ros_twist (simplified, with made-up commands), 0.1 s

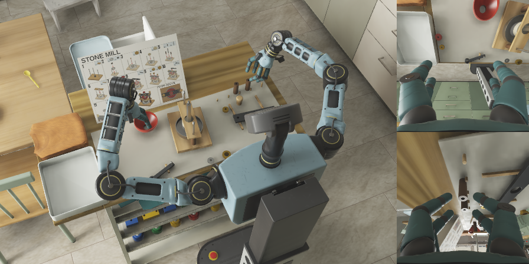R 600 -241 104, 5 45 -89, -99 12 0, 36, tips 18 -26 131, 19 26 131, -19 26 131, -19 -26 131. L 401 360 299, 0 -1 -100, 0 -100 1, 108, tips 19 62 131, 19 -62 131, -19 -62 131, -19 62 131. Base. Camera -531 489 1649, 51 -21 -83, -38 -93 1

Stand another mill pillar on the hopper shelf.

right_twist: {linear: {x: 0.002, y: 0.001, z: -0.082}, angular: {x: 0.00, y: 0.00, z: 0.00}}
right_gripper: {position: 0.036}
right_thumb: {thumb_x: 0.000, thumb_y: 0.000, thumb_z: 0.000}
right_index: {index_x: 0.000, index_y: 0.000, index_z: 0.000}
right_middle: {middle_x: 0.000, middle_y: 0.000, middle_z: 0.000}
right_ring: {ring_x: 0.000, ring_y: 0.000, ring_z: 0.000}
left_twist: {linear: {x: 0.000, y: 0.000, z: 0.000}, angular: {x: 0.00, y: 0.00, z: 0.00}}
left_gripper: {position: 0.107}
left_thumb: {thumb_x: 0.000, thumb_y: 0.000, thumb_z: 0.000}
left_index: {index_x: 0.000, index_y: 0.000, index_z: 0.000}
left_middle: {middle_x: 0.000, middle_y: 0.000, middle_z: 0.000}
left_ring: {ring_x: 0.000, ring_y: 0.000, ring_z: 0.000}
cmd_vel: {linear: {x: 0.000, y: 0.000}, angular: {z: 0.00}}
